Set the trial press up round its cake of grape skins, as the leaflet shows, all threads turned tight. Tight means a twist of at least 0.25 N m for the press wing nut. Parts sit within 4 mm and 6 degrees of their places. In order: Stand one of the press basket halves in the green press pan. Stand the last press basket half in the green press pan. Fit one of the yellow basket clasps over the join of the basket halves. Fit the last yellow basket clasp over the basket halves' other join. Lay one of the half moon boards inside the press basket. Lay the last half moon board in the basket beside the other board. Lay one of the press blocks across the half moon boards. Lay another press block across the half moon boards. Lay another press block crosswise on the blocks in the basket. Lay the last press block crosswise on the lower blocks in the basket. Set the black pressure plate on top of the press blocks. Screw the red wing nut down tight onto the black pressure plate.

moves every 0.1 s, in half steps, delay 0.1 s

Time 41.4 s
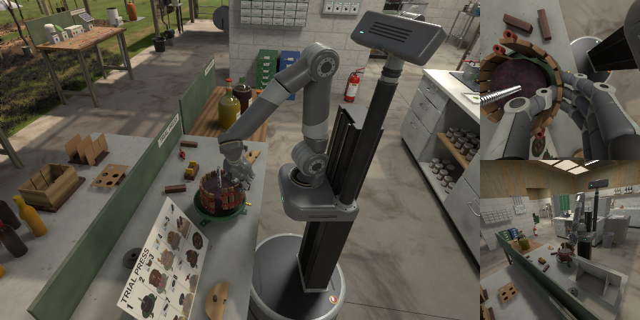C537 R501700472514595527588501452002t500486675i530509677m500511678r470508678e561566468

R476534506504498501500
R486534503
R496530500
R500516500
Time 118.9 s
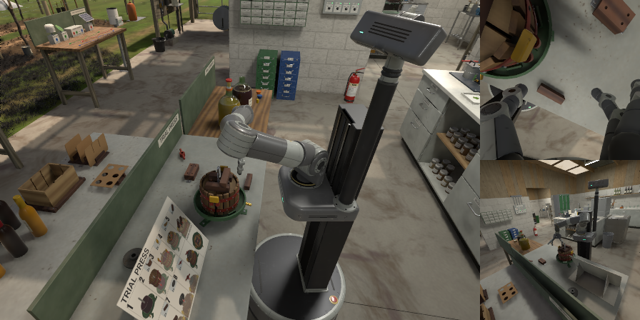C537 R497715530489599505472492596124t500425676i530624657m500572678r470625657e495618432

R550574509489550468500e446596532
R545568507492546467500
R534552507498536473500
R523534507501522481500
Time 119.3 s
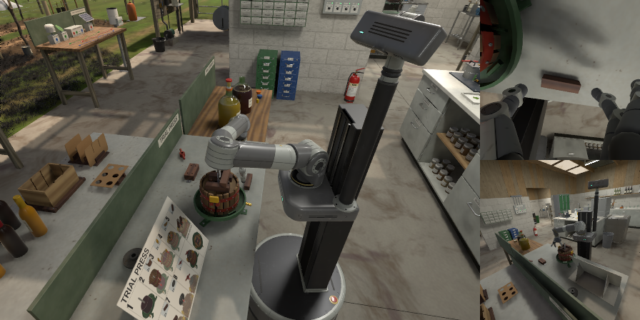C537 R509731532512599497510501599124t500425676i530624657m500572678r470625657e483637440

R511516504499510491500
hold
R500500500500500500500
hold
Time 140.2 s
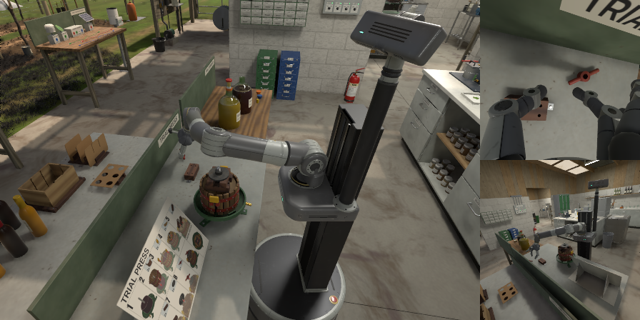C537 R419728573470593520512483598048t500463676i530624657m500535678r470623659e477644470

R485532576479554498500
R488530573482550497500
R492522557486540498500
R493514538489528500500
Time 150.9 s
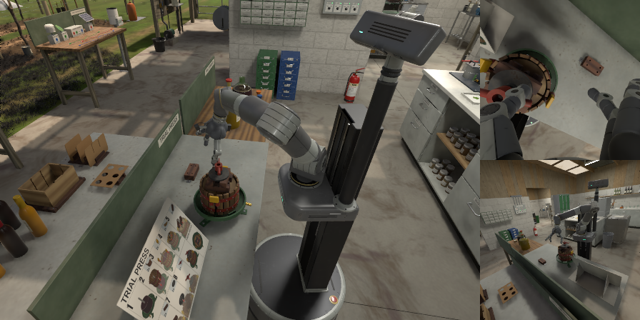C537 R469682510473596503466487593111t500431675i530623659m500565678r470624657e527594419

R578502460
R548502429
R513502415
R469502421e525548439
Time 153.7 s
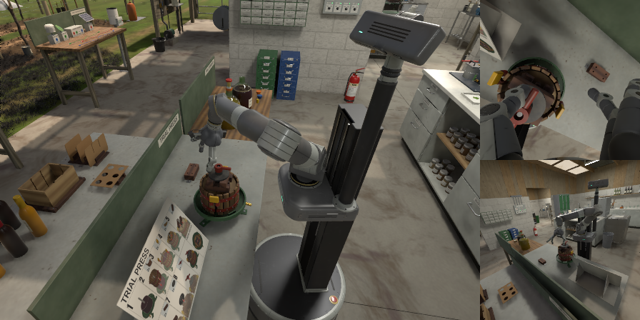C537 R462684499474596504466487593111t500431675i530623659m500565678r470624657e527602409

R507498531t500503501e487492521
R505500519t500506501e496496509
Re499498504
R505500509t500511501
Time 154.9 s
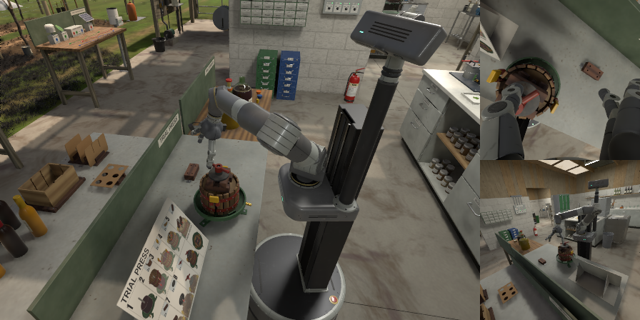C537 R462676502473596504467486593151t500415678i530623659m500589678r470624657e527599413

R516420504504500506500t500494498e533486494
R519422501506500507500
R520428504506500507500
R517446505507500505500
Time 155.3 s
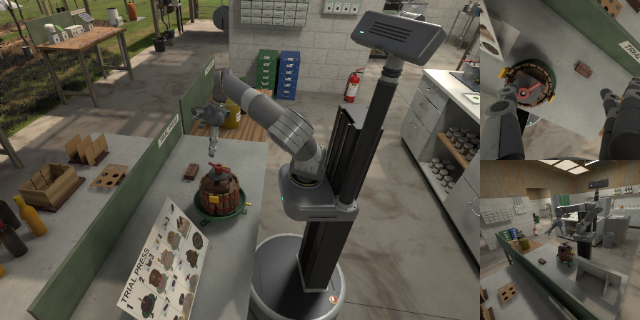C537 R465658503468594508468481593152t500408676i530623659m500591678r470624657e534596411

R514464503
R506482500502500501500
hold
hold
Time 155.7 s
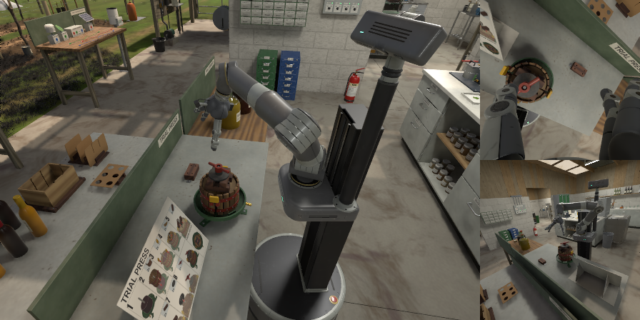C537 R467651503466593511468478592152t500407676i530623659m500591678r470624657e539595410

hold
hold
hold
hold
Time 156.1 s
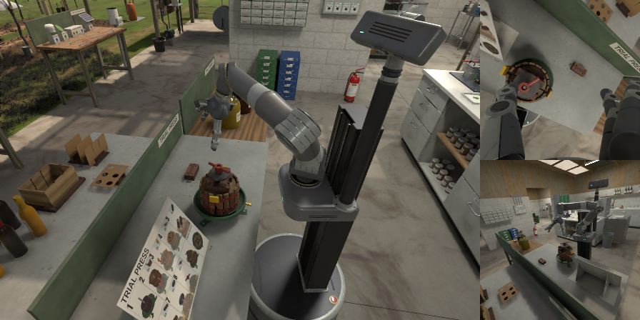C537 R467651503466594511468478592152t500407676i530623659m500591678r470624657e539595410

hold
hold
hold
hold
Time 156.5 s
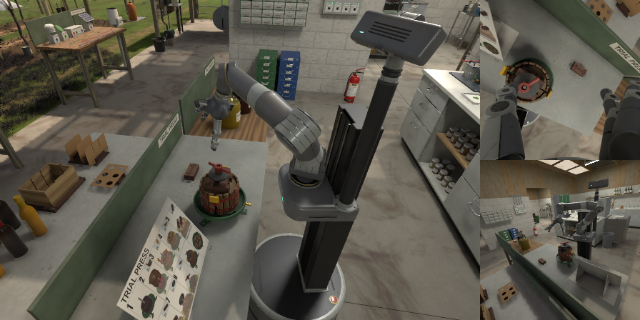C537 R467651503466594511468478592152t500407676i530623659m500591678r470624657e539595410

done
